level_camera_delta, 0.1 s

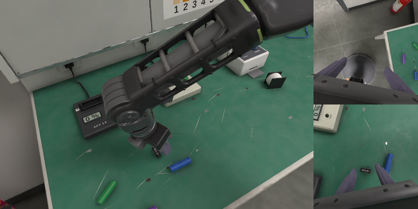R -23 511 304, 17 96 23, 80 0 -60, 55. L -47 296 -127, 0 100 0, -1 0 100, 110. Camera 1364, -3 75 66, 100 5 0

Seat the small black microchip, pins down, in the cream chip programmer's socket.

R500505501 L500500500500500500500
